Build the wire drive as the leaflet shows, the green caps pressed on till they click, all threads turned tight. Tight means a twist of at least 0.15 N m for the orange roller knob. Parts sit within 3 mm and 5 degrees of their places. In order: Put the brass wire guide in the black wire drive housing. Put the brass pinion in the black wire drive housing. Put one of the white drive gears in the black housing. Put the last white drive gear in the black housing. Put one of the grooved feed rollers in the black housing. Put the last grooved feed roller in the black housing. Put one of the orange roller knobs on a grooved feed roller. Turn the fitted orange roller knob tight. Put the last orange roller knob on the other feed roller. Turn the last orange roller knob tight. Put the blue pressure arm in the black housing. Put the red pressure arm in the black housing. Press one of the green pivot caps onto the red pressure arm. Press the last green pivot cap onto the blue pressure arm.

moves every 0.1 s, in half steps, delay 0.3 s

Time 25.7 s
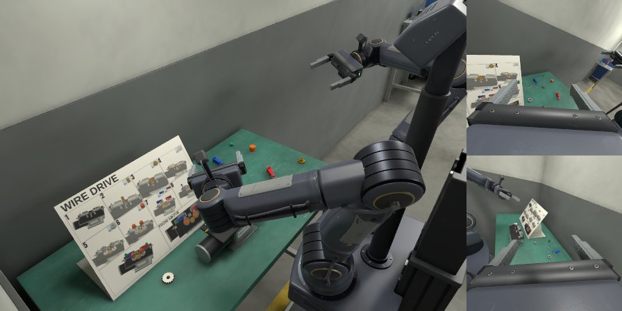C536 R574614523410523462457472586110e660595475 L488630426494521597596474512110e562585355

hold
B497502506
B489507520
R502498496 B478514538
L502498493 B467519554
B462522563
B462522564
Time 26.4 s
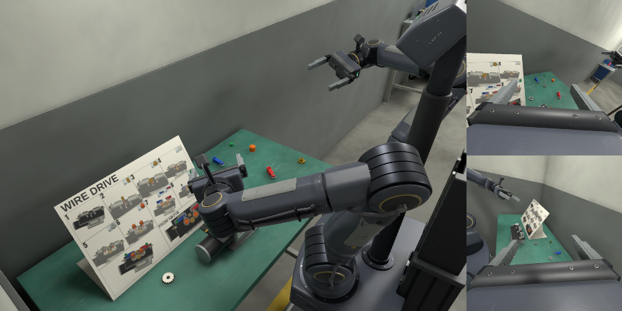C536 R571614520412523459454473584110e660595475 L488630420490522597595474515110e563585352

L500500503 B465520560
B472516547
R500500503 B483510529
hold
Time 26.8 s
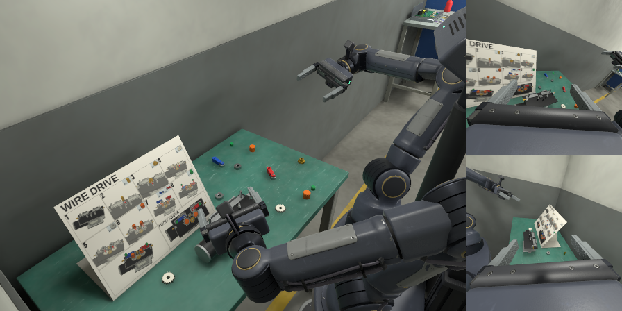C536 R561614500419523446442472576110e655595469 L495630388475521595592474530110e581585332

hold
hold
hold
hold
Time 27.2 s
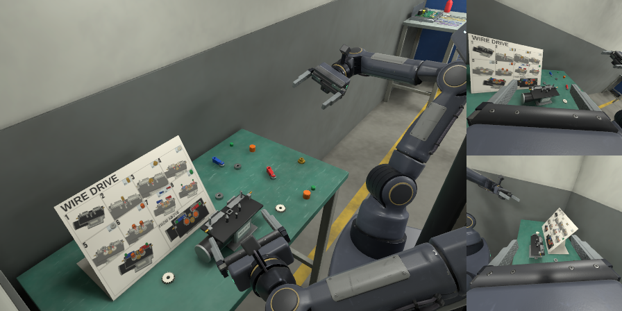C536 R556614487424523439435472570110e653594465 L501630369466521592589474538110e592585322

hold
hold
hold
R496496501501502502500
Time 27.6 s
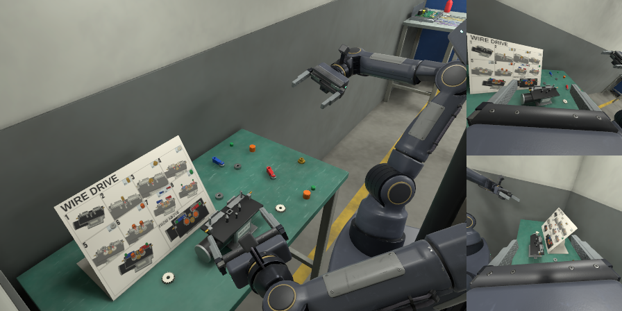C536 R556614487424523439435472570110e653594466 L501630370467521592589474538110e592585322

R481488506501506504500
R460476515504512507500
R436464523506518513500e473486499
R417450532507526518500e465482499
R400438540507532523500e459480498
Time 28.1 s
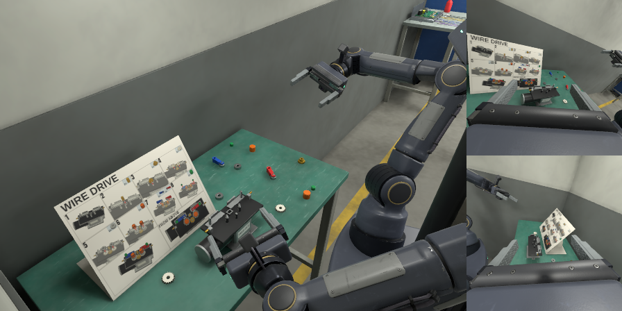C536 R554613488422522441437471572110e652594466 L501630370467521592589474538110e592585322

R388430548505538525500e452480499
R382428553502542524500e446480498
R380428557499546524500e442482500
R386434560495548522500e439484502
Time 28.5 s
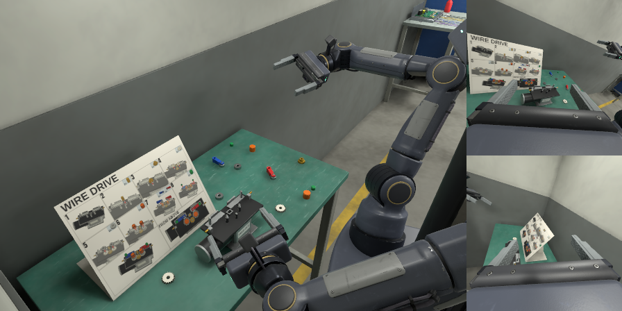C536 R536602495410513458456460580110e645591466 L501630370467521592589474538110e592585322

R393448562491550518500
R406466559489546512500
R418480554487544509500
R430496547483540504500
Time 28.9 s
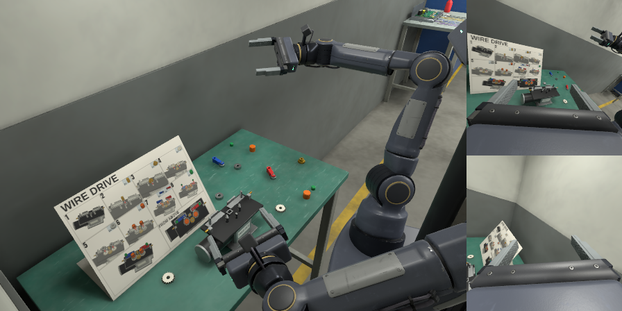C536 R512588507401499487489457589110e633587466 L501630370467521592589474538110e592585322

R444508539483534501500
R458514531485528497500e462502508
R470518523489520496500
R483514517492514496500
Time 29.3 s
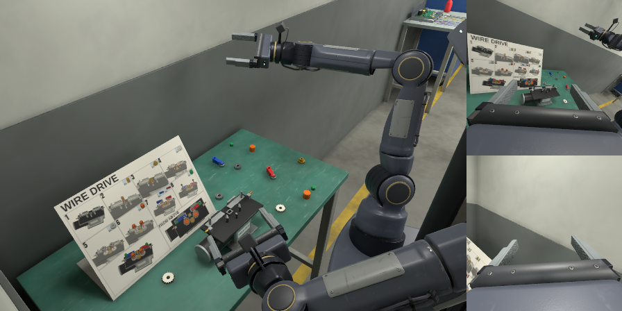C536 R495586518402495517518466592110e620585467 L501630370467521592589474538110e592585322

R492506506
R498500501497504500500
hold
hold
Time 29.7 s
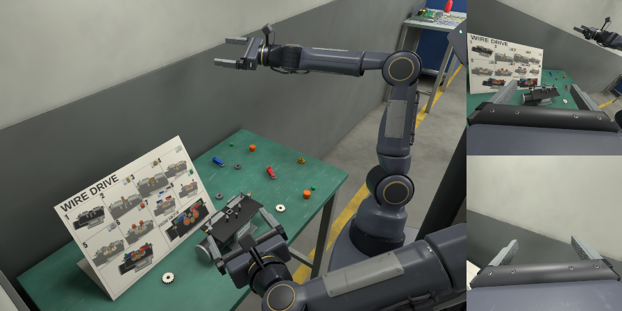C536 R489589522405499530529473592110e614586468 L501630370467521592589474538110e592586322

R503498497
hold
R501500502498502501500
R495508507494506500500
R488518510489512496500
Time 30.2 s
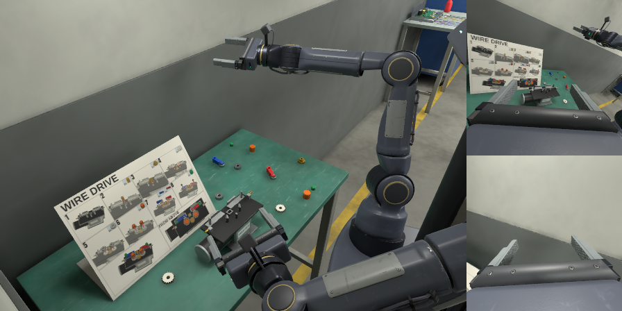C536 R488589523405499531530473592110e613586468 L501630370467521592589474538110e592586322

R485526513484518493500
R483540514480524488500
R483558511473528484500
R485576505469528479500
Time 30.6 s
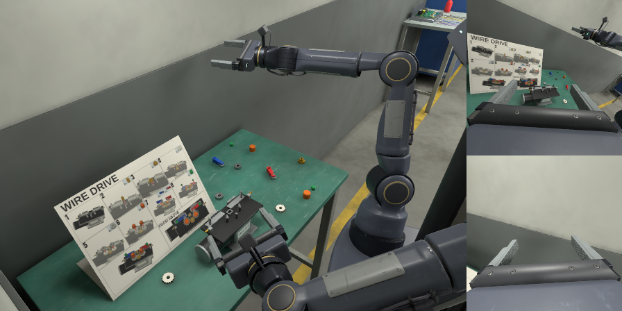C536 R487592524407502536535478591110e612586468 L501630370467521592589474538110e592586322

R488594492464528473500
R494608474460526466500
R502622456456522461500
R513624441457518455500e464512513
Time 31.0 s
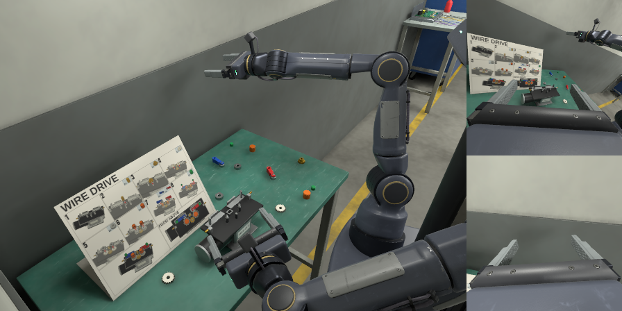C536 R483605526417522551550490586110e606586469 L501630370467521592589474538110e592586322

R522622427457514453500
R531614413456508451500
R536596409461504454500
R539578409465500456500
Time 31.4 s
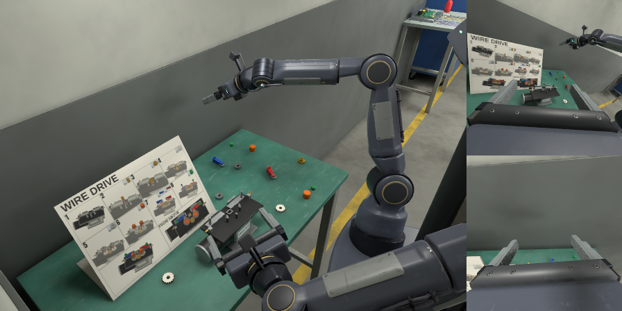C536 R484630516437559550562499579110e598588470 L501630370467521592589474538110e592586322

R535562418470498462500
R532544433474496470500
R525528452482496479500e486508512
R518512474490498488500e492506509
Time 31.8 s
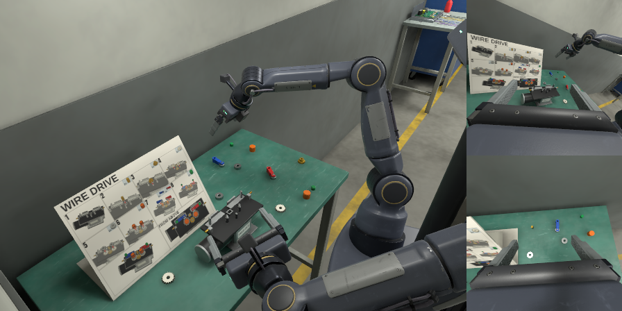C536 R490649498461587532563500578110e591590471 L501630370467521592589474538110e592586322

R508504491
R503500497
hold
hold
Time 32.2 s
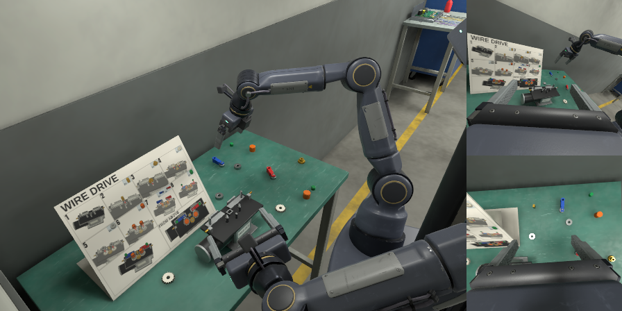C536 R494655490473594521562500579110e588592472 L501630370467521592589474538110e592585322

hold
hold
R503498500
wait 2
R503500500500500500460
R498508501500500500460
R491522505500502500460
R477544509500504500500
R463562515500506500500
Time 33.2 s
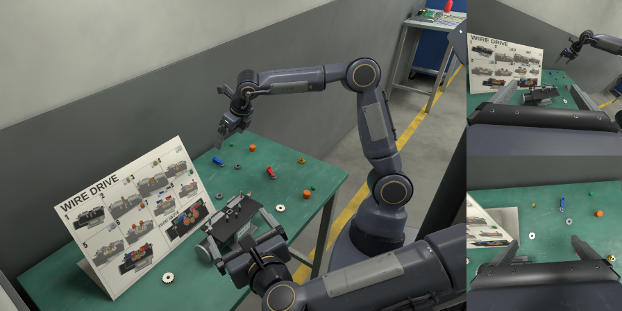C536 R495655490473594521562500579110e588592472 L501630370467521592589474538110e592585322

R453578519500508500460
R447584524501510502460
R440586528501510502460
R434582527501512502460
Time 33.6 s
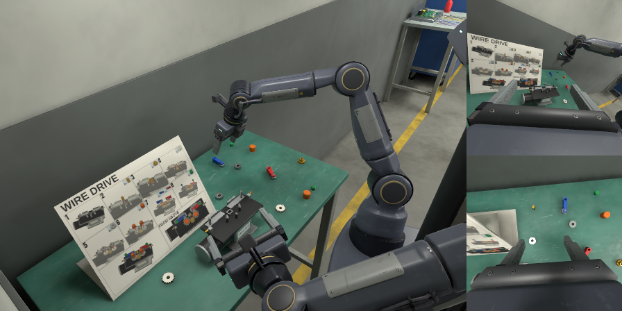C536 R488665492474594522564500577073e582595473 L501630370467521592589474538110e592585322

R430578528500512500466
R430572528498512501500
R437562528500512503500
R447548521501510502500
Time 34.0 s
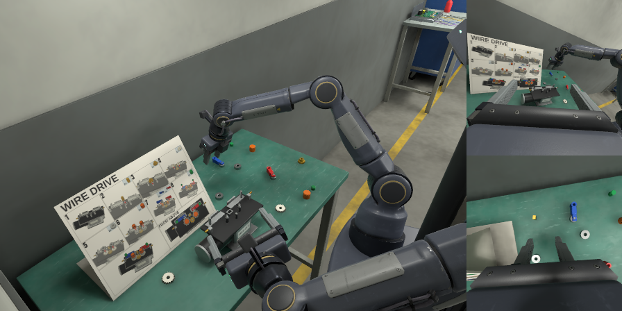C536 R475683497476594524570499571037e567605475 L501630370467521592589474538110e592585322

R462534517501506502500
R473526512501504502500e473546505
R487518506
R496516501
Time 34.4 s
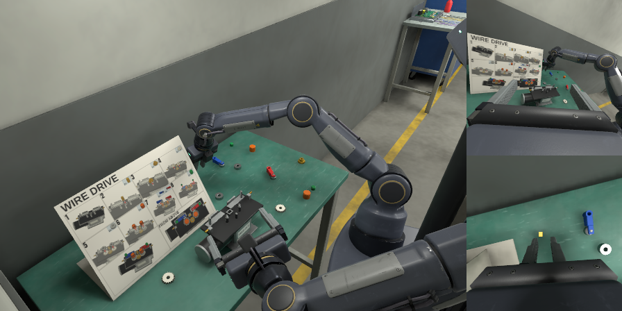C536 R463695503478594526575500566025e552620475 L501630370467521592589474538110e592585322

hold
hold
R501498502
hold
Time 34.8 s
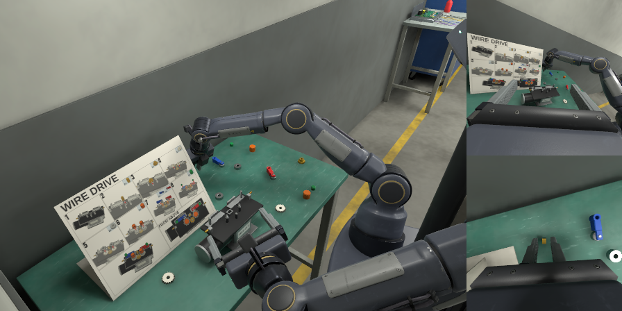C536 R460699504478594526576500565025e549627476 L501630370467521592589474538110e592586322

hold
hold
R500502500500510500500
R500508500500518500500
R500514500500514500500
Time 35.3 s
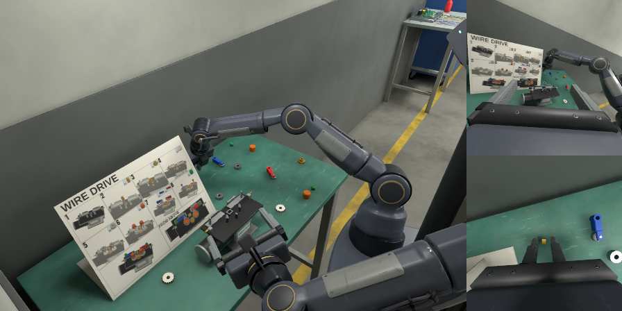C536 R460700504478594526576500565025e548627476 L501630370467521592589474538110e592586322

R501518502
R501520502
R503520500500500500492
R502514499
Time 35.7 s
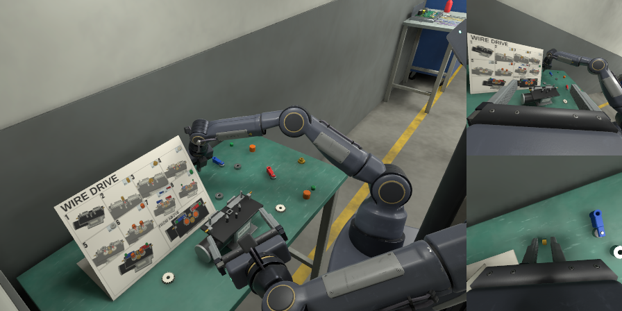C536 R459701504480594528581500558025e547629474 L501630370467521592589474538110e592586322

R502508499
hold
hold
R503498500500500500483
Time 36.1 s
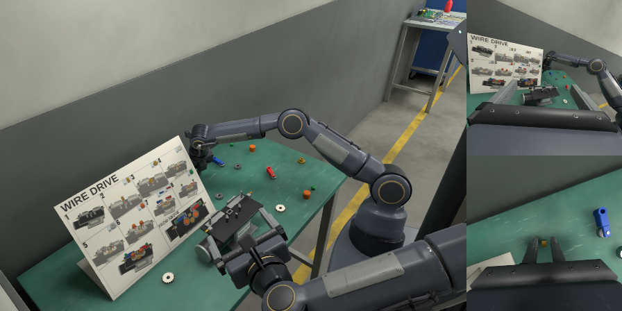C536 R459706504480594528582500558025e546631475 L501630370467521592589474538110e592586322

hold
hold
hold
hold
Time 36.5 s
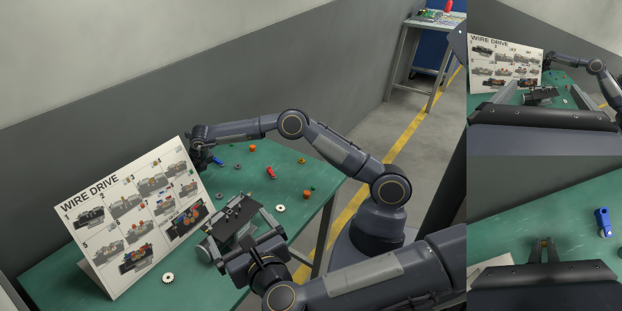C536 R459706504480594528581500558009e546631475 L501630370467521592589474538110e592586322

hold
R503488500500498500500
R506476498500494500500
R516460491498480501500
R530452483498466501500
R547446468500452500500
R556448452500440500500
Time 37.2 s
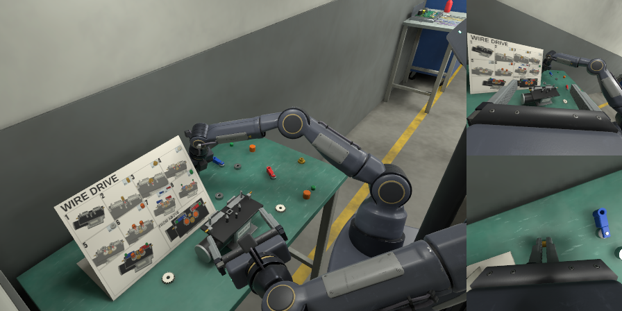C536 R459705504480594528581499559008e547630475 L501630370467521592589474538110e592586322

R563448436500430500500
R566454423500428500500
R565458410499426498500e573450514
R565462403499426498500
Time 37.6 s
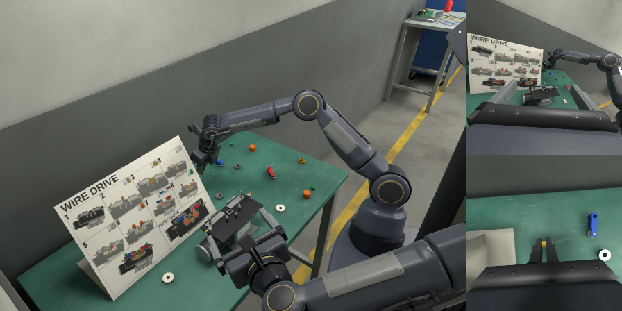C536 R468694498472594520557500582008e559616480 L501630370467521592589474538110e592586322

R561466396499426498500
R557472394499428498500
R552476388499426498500
R546478385499426498500
